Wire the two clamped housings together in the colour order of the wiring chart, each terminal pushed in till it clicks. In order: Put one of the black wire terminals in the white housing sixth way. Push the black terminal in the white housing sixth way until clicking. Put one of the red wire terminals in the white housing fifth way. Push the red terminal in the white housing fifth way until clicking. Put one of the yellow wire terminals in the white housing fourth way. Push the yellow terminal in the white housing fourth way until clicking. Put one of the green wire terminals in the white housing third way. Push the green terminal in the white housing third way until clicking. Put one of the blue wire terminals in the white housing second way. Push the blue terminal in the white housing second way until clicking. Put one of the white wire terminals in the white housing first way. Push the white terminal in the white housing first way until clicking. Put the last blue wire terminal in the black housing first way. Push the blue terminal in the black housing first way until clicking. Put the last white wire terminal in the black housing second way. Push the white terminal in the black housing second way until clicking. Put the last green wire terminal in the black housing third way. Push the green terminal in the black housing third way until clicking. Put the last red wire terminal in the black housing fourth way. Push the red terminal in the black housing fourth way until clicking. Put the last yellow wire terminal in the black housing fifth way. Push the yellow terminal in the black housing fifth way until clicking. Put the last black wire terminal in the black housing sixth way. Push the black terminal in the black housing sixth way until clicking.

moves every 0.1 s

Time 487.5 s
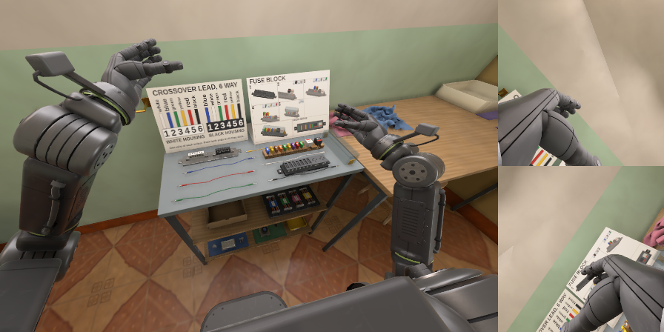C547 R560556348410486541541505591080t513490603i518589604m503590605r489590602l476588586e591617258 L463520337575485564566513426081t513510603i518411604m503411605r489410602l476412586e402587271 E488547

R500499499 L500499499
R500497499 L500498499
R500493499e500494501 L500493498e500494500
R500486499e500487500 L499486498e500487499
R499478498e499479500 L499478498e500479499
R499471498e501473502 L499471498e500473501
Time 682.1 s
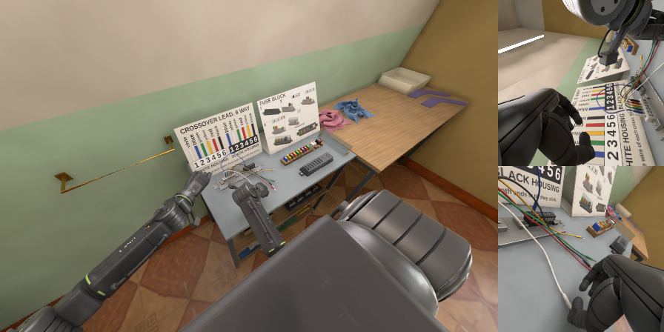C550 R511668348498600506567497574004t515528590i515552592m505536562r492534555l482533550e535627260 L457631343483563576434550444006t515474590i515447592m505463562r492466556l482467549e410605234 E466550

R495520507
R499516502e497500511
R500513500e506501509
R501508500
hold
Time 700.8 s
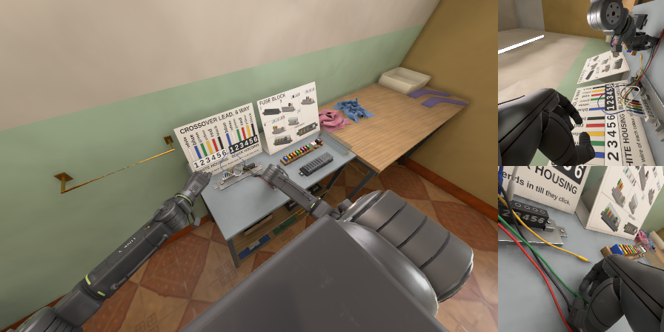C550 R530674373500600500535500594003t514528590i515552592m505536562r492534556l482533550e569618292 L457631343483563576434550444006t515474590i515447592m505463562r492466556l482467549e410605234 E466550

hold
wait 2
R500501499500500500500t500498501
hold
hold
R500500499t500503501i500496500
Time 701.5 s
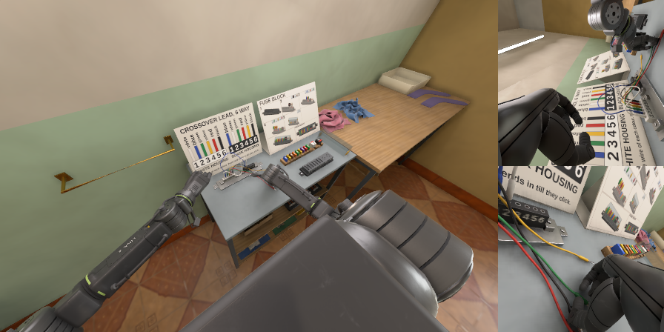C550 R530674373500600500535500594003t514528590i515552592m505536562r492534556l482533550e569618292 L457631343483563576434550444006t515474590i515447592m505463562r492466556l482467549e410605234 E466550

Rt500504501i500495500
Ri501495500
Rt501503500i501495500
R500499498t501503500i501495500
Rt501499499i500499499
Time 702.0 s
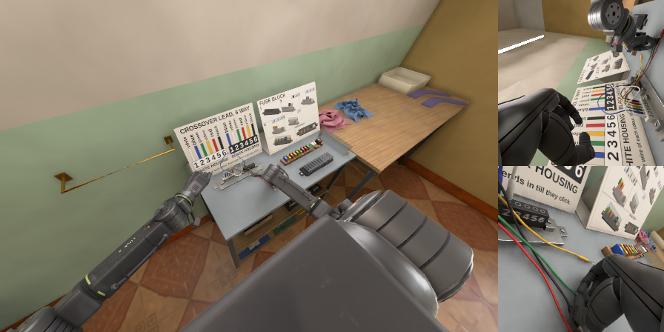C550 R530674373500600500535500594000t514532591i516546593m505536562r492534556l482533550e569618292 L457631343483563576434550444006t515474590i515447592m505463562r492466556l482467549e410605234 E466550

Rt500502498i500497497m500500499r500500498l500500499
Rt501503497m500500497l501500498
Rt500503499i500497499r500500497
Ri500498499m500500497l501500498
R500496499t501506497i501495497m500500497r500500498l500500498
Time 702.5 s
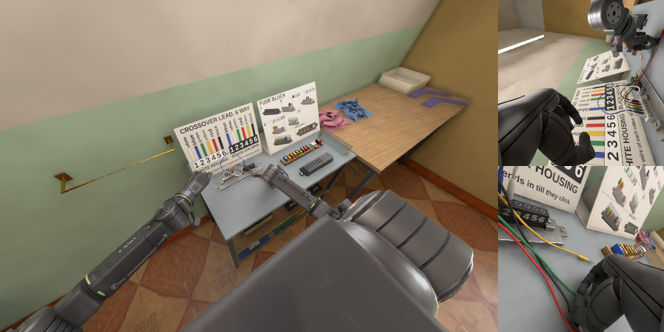C550 R530674372500600500535500594000t514531590i516546592m505536559r492534553l483533548e570618292 L457631343483563576434550444006t515474590i515447592m505463562r492466556l482467549e410605234 E466550

R500493499t501508496i501493496r500500498l500500498
R500489499t501509495i501492495m500500497r500500498l500500498
R500487499t502510495i502491495r500500498l500500498
R500484499t502511494m500500498r500500498e506496504
R500482499i502490494m500501498r500501498l500501498
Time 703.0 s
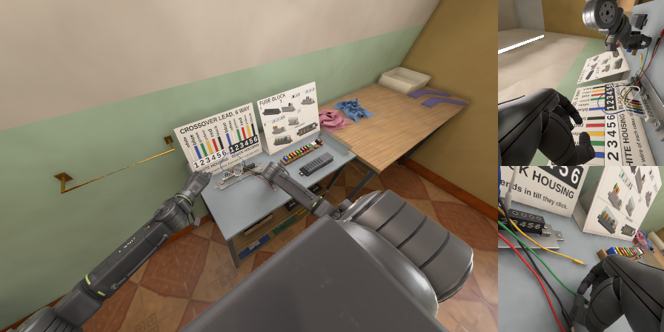C550 R530670372500600500535500594000t514531591i516546592m505536555r492534550l482533545e571617292 L457631343483563576434550444006t515474590i515447592m505463562r492466556l482467549e410605234 E466550

R500484499t502512493
hold
Rt501511494i501489493m500501498r500501499l500501499
hold
hold
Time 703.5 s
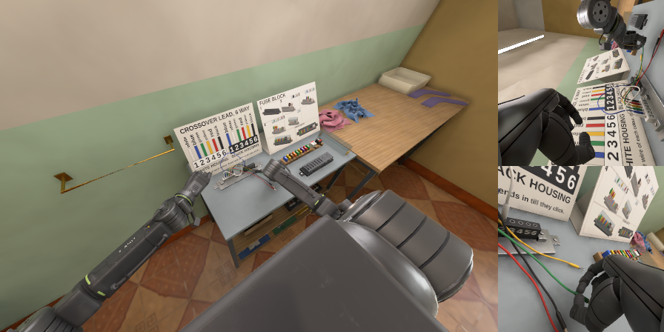C550 R530667372500600500535500594000t515532590i517545592m505538553r492535548l482535543e572616293 L457631343483563576434550444006t515474590i515447592m505463562r492466556l482467549e410605234 E466550

Ri501489493r500501499
hold
hold
hold
hold
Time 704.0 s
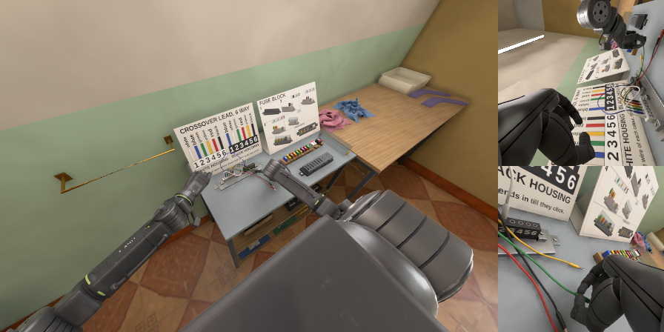C550 R530667372500600500535500594000t514532590i516546592m505538552r492536547l482535543e572616293 L457631343483563576434550444006t515474590i515447592m505463562r492466556l482467549e410605234 E466550

hold
R497485501502498505500
R494470503504495510500
R490454506507493517500
R487447509509492523500t503512493i503488491
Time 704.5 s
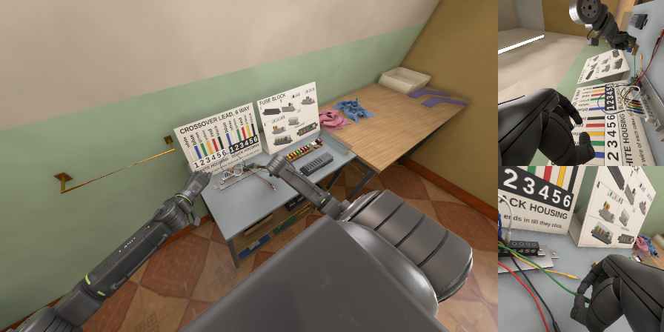C550 R528658374488599504530499595000t514532590i516546592m505538552r492536547l482535543e575615292 L457631343483563576434550444006t515474590i515447592m505463562r492466556l482467549e410605234 E466550

R485451510511495529500t503514491i503486489
R485460510512498532500t503516490i504484488
R485471510512501535500t503518488i504482486
R486480510511504536500t504520485i505481484e499507480
R486487510510505536500t504522484i505480483
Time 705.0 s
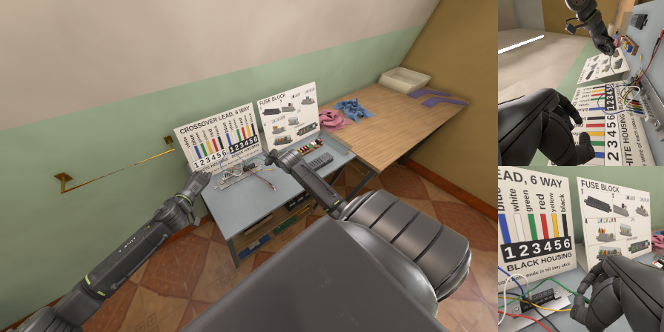C550 R520644379447583518530498596000t514532590i516545592m505538552r492536547l482535543e579615287 L457631343483563576434550444006t515474590i515447592m505463562r492466556l482467549e410605234 E466550

R487492509510507536500i505480482
R487496509510507536500
R486498509509508536500t504522483
R485500509509509535500
R484502510509510535500
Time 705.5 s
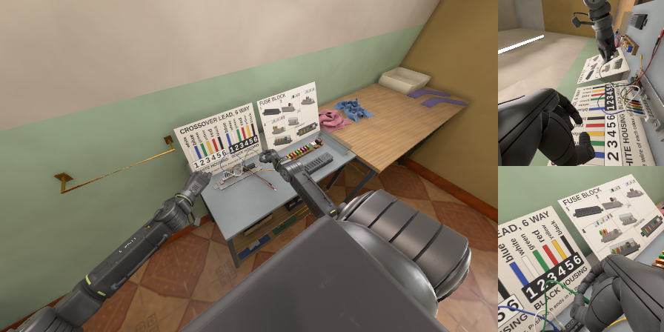C550 R513641384417545533539504592000t515533591i516545592m505538552r492536547l482535543e573620280 L457631343483563576434550444006t515474590i515447592m505463562r492466556l482467549e410605234 E466550

R483504510509511535500
R482506511509512534500
R480510512509515533500
R479515512508517531500
R479522510506521525500
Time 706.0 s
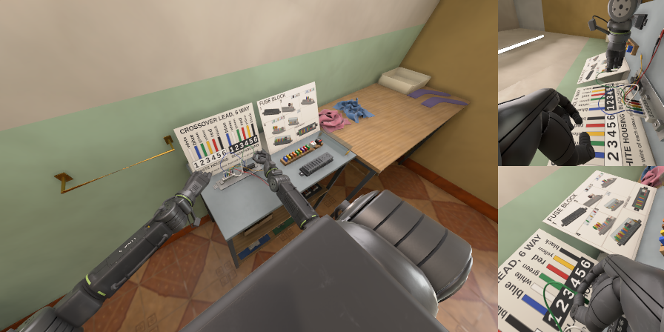C550 R506644390414500552551514585000t515533591i516545591m505538552r492536547l482535543e560624280 L457631343483563576434550444006t515474590i515447592m505463562r492466556l482467549e410605234 E466550

R481527507503523518500
R484528503500522510500
R487525499498519505500
R491520497497515502500
R494515496498511501500
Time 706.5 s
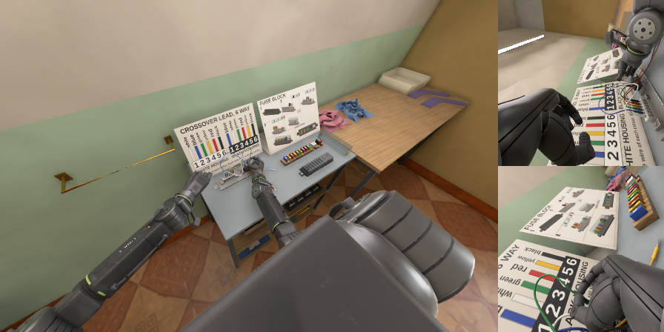C550 R502653392431490572569522569000t515533591i516545592m505538552r492536547l482535543e537626279 L457631343483563576434550444006t515474590i515447592m505463562r492466556l482467549e410605234 E466550

R497509497498507500500
R499505498t503520485i504481485
Rt502516488i503485489r499501499l500501499
Rt501512492i502489493m500500499r499501498
R500499499t501511493i502490494
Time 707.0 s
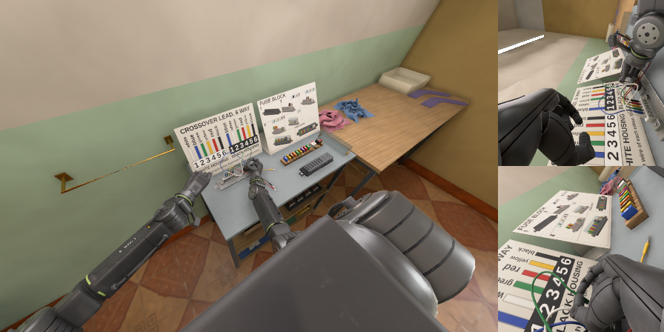C550 R501656391435491575572523565000t515532591i516545592m505538552r491537546l481536542e532626279 L457631343483563576434550444006t515474590i515447592m505463562r492466556l482467549e410605234 E466550

Rr500500499
Rm500500501r500500501
hold
R500500499
R499502500
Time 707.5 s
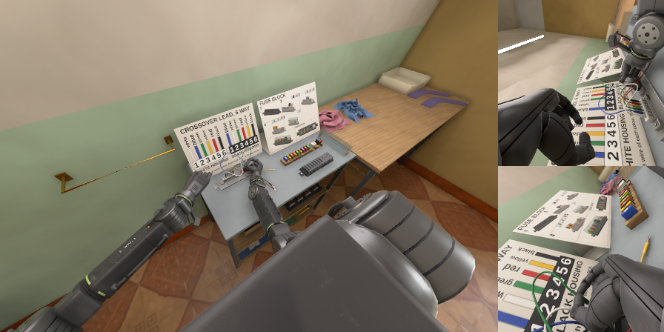C550 R501656391435491575572523565000t515532591i516545592m505538552r491537547l481536542e532626279 L457631343483563576434550444006t515474590i515447592m505463562r492466556l482467549e410605234 E466550

R498504500
R499505500
R499505499i503488493
R500504499
R500504498
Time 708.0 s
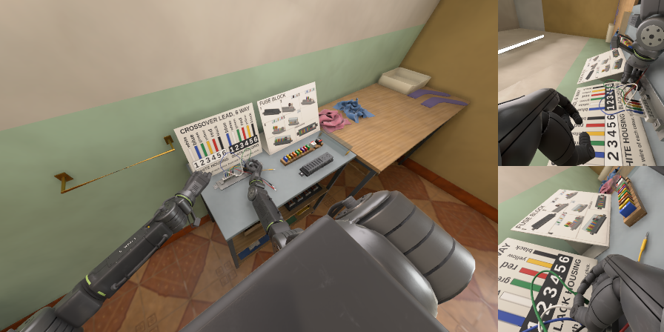C550 R500658392435491575572523565000t515532591i516545592m505538553r491537547l481536542e532625280 L457631343483563576434550444006t515474590i515447592m505463562r492466556l482467549e410605234 E466550

R500504499
R500503499
Rt502513492i503487491
Rt502516490i503485489
Rt502518488i504483487
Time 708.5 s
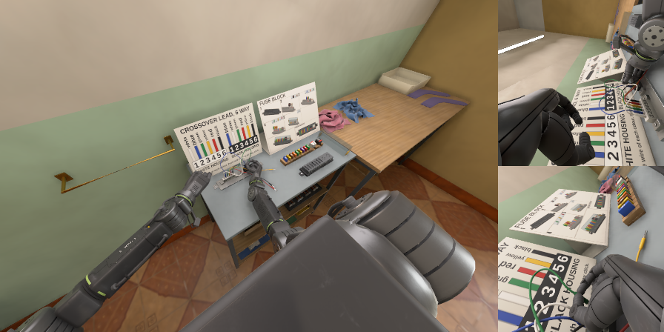C550 R500659392435491575572522565000t516532591i516545592m505538553r491537547l481536542e532625281 L457631343483563576434550444006t515474590i515447592m505463562r492466556l482467549e410605234 E466550

Rt502520486i504482485
Rt503522484i505480483
Rt503523482i505478481
hold
hold
R500501498500499499500
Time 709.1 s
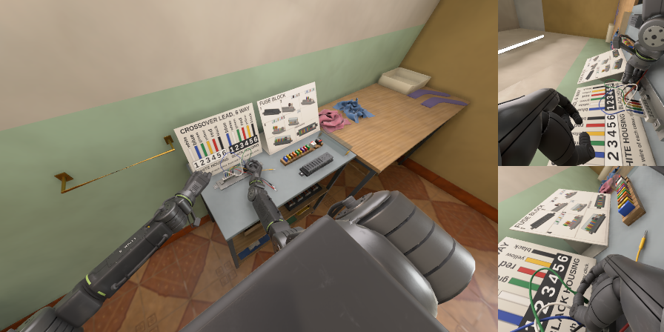C550 R500659392435491575572522565000t516533591i516545592m505538553r491537547l481536542e532625281 L457631343483563576434550444006t515474590i515447592m505463562r492466556l482467549e410605234 E466550

R500501498500497498500t503520485i505481484
R501501498500493494500t502518488i504483487l500499500
R501501498500488490500t502516489i504484488
R501500497499482486500t501515491i503485490
R501500496499478482500t501514491i503486490
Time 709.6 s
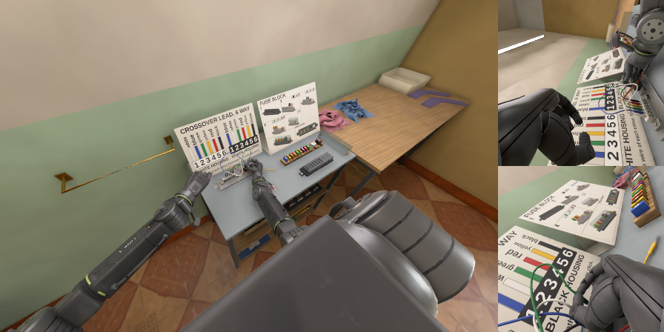C550 R500659391424499565565515575000t516533591i516545593m505538553r491537547l481535542e539626282 L457631343483563576434550444006t515474590i515447592m505463562r492466556l482467549e410605234 E466550

R502500496499475480500t501513492i503487491
R502500495499473478500
R502500495499473478500i503488491
R502501495499475480500t501512493i503488492
R503502495499482486500
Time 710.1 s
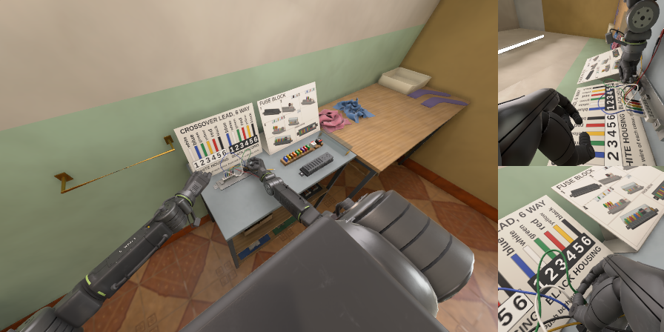C550 R499659389410523537538501593000t516533591i515545593m505538553r491537547l481535542e559621290 L457631343483563576434550444006t515474590i515447592m505463562r492466556l482467549e410605234 E466550

R503503495
R502504497499495496500t500512493
R500504499
R500504499
hold
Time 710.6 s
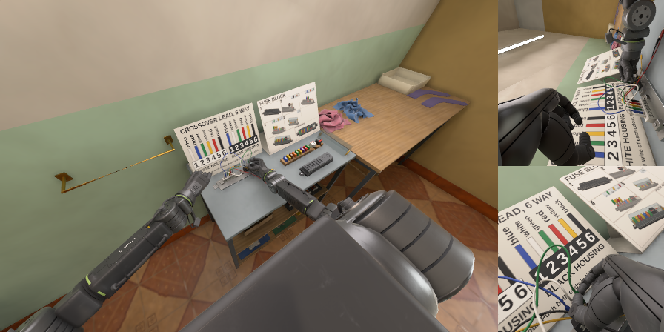C550 R499660389409527531532500595000t516532591i515545593m505538553r491537547l481535542e565618295 L457631343483563576434550444006t515474590i515447592m505463562r492466556l482467549e410605234 E466550

R501502498
hold
hold
R500501499t499509494i502490493
R499500500t499507496i502492495
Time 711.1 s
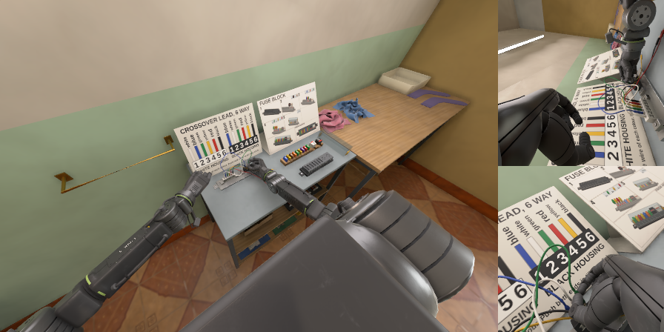C550 R499660389409527531532500595000t516532591i516545593m505538553r491537547l481535542e565618295 L457631343483563576434550444006t515474590i515447592m505463562r492466556l482467549e410605234 E466550

R499499500t499506497i501493496
Rt499505497i500495497m500499501r500499501l501500501
Ri499496497m500499502r500499502l501500502
Rt500504498m500499503l501499503
Ri501497498m500500503r500499503
